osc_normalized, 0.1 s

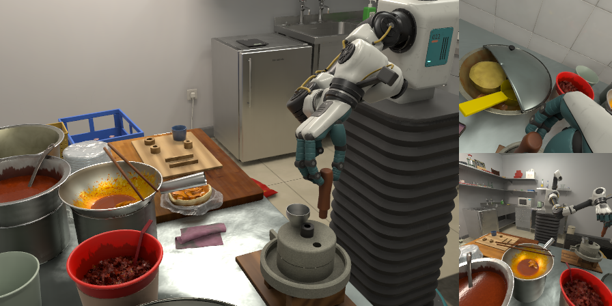R 443 -639 326, 28 -1 -96, -5 -100 -1, 21, tips 15 27 124, 24 63 125, 6 63 125, -10 42 57, -22 41 53. Base. Camera 1071 -1099 719, -84 36 -41, 40 92 -1

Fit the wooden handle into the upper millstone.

[-0.025, -0.003, -0.089, 0.007, 0.008, -0.076, 0.87, 0.000, 0.000, 0.000, 0.000, 0.000, 0.000, 0.000, 0.000, 0.000, 0.000, 0.000, 0.000, 0.000, 0.000, 0.000, 0.000, 0.000, 0.000]
